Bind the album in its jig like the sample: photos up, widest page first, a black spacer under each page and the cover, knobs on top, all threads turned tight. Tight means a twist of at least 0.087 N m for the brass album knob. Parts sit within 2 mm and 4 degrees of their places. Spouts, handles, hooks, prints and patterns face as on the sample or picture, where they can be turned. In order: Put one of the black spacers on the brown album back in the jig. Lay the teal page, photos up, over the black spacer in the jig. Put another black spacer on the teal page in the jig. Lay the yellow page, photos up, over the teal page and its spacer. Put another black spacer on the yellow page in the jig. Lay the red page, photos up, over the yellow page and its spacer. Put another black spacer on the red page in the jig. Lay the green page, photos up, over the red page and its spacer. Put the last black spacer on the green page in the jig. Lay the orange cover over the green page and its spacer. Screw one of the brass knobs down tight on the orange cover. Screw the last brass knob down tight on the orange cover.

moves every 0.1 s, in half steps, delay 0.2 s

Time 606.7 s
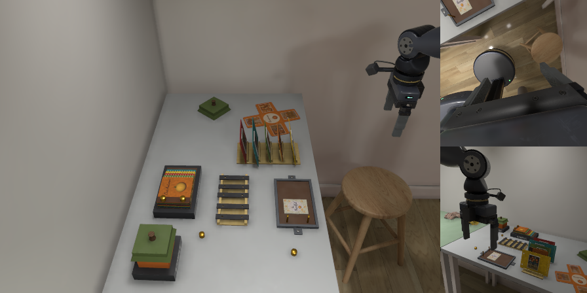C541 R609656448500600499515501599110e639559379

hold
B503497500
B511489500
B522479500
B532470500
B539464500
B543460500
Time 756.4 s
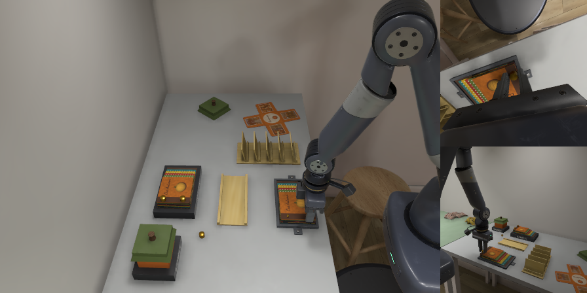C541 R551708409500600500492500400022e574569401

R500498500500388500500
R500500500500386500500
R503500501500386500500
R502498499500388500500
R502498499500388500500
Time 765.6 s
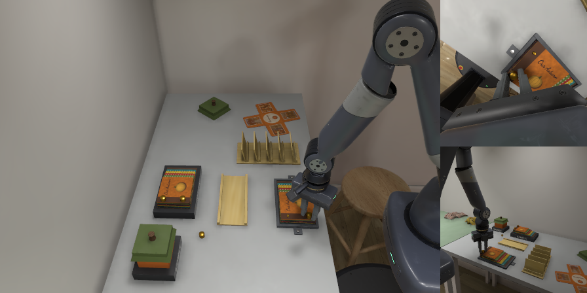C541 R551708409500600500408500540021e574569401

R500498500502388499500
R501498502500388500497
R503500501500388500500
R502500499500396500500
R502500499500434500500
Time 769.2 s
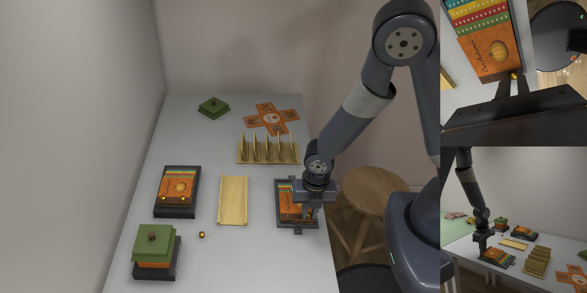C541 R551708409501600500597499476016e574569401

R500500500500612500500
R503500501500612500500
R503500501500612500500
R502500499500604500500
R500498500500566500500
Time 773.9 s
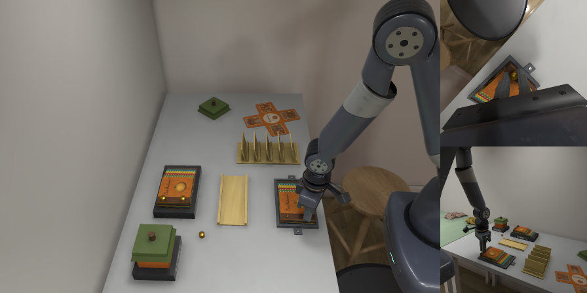C541 R551708409500600500449500414019e574569401

hold
R500500500500508500500
R500500500500548500500
R501500502500590500500
R503500501500608500500
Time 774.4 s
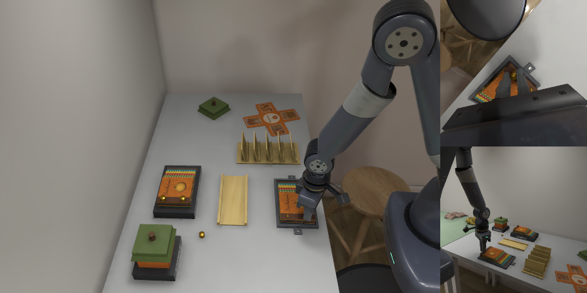C541 R551708409500600500436500423015e574569401

R503500501500610500500
R500500500500612500500
R500500500500612500500
R500500500500612500500
R503500501498612501500
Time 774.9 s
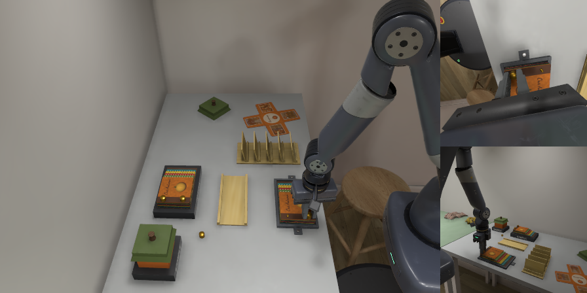C541 R551708409500600500401500514015e574569401

R503500501498612501500
R500500500500612500500
R500500500500612500500
R500500500500612500500
R501500502500612500500
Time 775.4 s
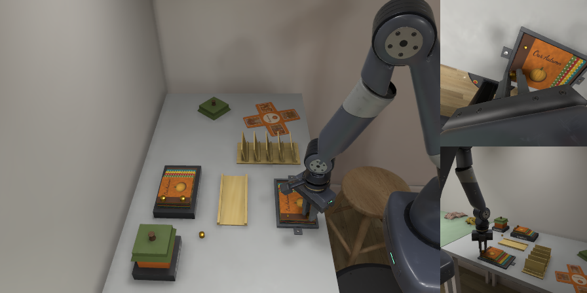C541 R551708409500600500463500593015e574569401

R501500502500612500500
R501500502500612500500
R500500500500612500500
R500500500500612500500
R503500501500612500500
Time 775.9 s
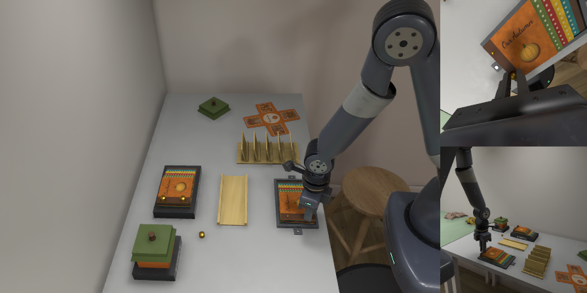C541 R551708409500600500562500579015e574569401

R503500501500614500500
R500500500500612500500
R500500500500612500500
R500500500500614500500
R503500501501614502500
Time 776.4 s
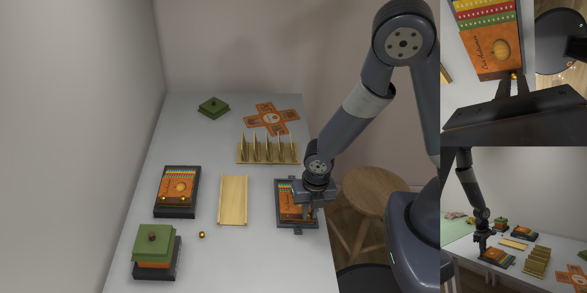C541 R551708409501600500599499486015e574569401

R503500501501612502500
R501500502500610500500
R500500500500612500500
R500500500500612500500
R500500500501606502500
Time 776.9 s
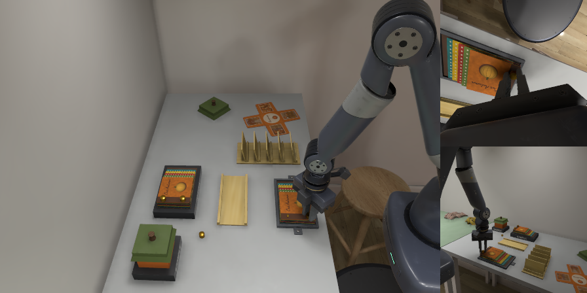C541 R551708409501600500538500407015e574569401

R501500502501566502500
R501500502500524500510
R500500500500504500506
hold
R502498499
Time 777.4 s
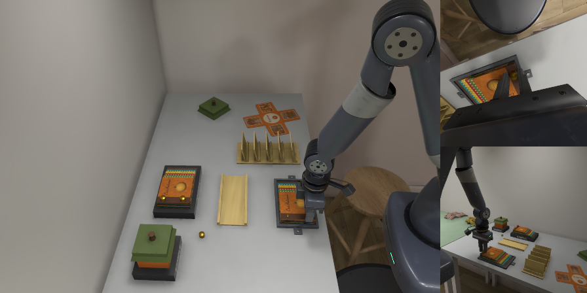C541 R551709409500600500487500401022e574569401

hold
hold
hold
R503500501500452500500
R503500501500406500500
R500500500500390500500
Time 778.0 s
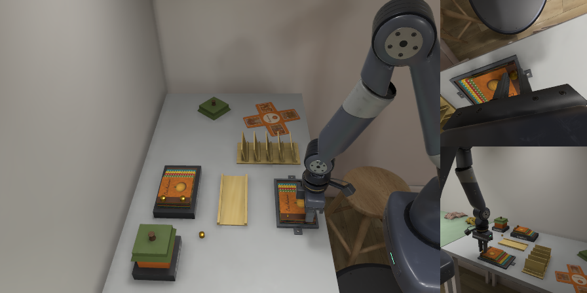C541 R551708409500600500492500400021e574569401

R500500500500388500500
R500500500500388500500
R503498501500388500500
R502498499500388500500
R502498499500388500500
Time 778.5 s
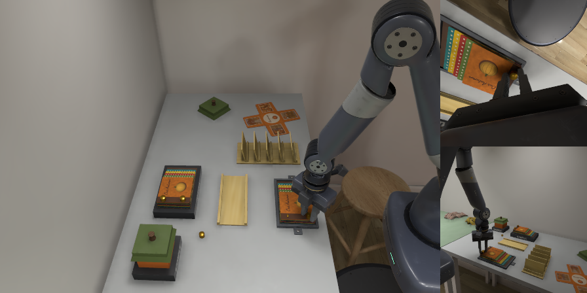C541 R551709409500600500581500441021e574569401

R500500500500386500500
R501500502500386500500
R501500502500388500500
R500500500500388500500
R500500500500388500500
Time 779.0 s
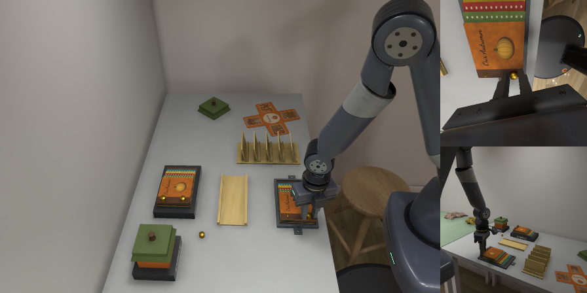C541 R551709409500600500591500541021e574569401

R502498499500388500500
R503498501500386500500
R503500501501388502500
R500500500501390502500
R500500500502388499500
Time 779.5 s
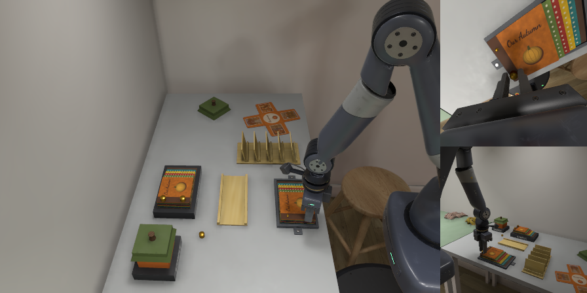C541 R551708409500600499510501600021e574569401

R500498500502388499500
R502498499500388500500
R502500499500388500500
R501500502500388500500
R501500502500388500500
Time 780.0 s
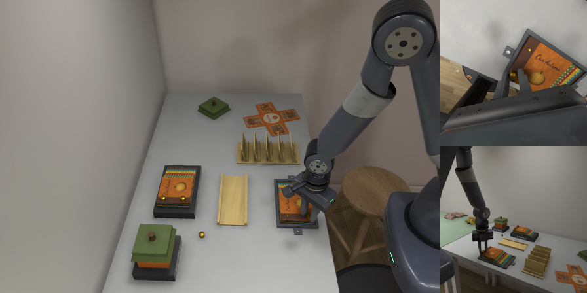C541 R551708409500600500419500559021e574569401

R502498499500388500500
R502498499500388500500
R500500500501386502497
R501500502501388502500
R503500501500396500500
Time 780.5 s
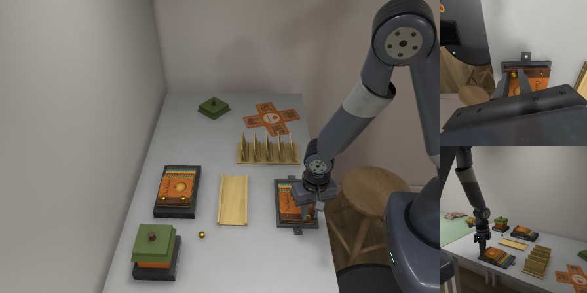C541 R551708409500600500409500459020e574569401

R502498499500434500500
R500498500
hold
R500500500500500500482
hold
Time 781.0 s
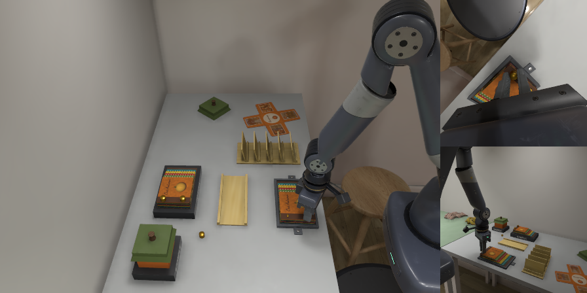C541 R551708409500600500448500414018e574569401

hold
hold
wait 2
R503500501500546500500
R503502501500594500500
R500504500500612500500
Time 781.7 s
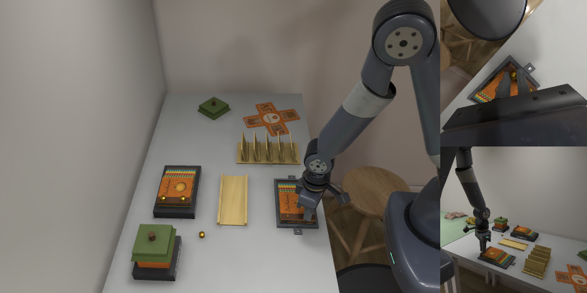C541 R551708409500600500446500416016e574569401

R500504500500610500500
R500504500500608500500
R500504500500606500500
R500504500500604500500
R500504500500604500500
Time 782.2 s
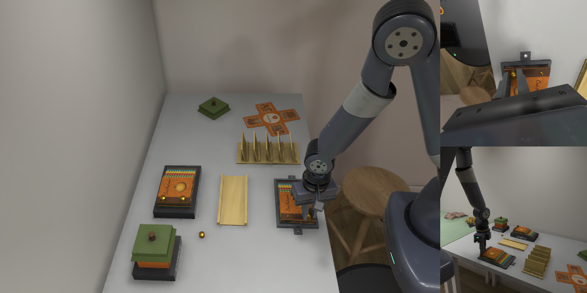C541 R551708409500600500400500502016e574569401

R500504500498604501500
R500504500498602501500
R500504500500604500500
R500504500500604500500
R500504500500604500500
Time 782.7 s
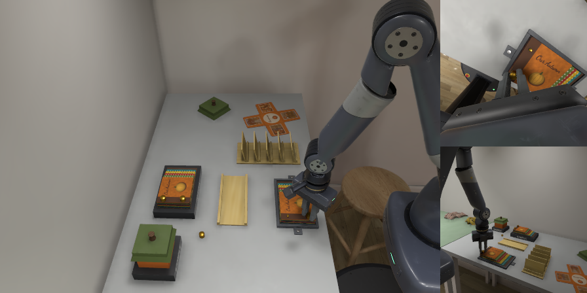C541 R551708409500600500444500583016e574569401

R500504500500604500500
R500504500498604501500
R500504500498604501500
R500504500500604500500
R501504502500604500500
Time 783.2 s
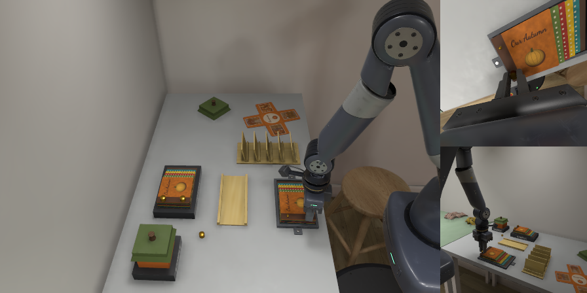C541 R551708409500600500537500593016e574569401

R500504500500604500500
R500504500500604500500
R500504500500604500500
R500504500501604502500
R500504500501604502500
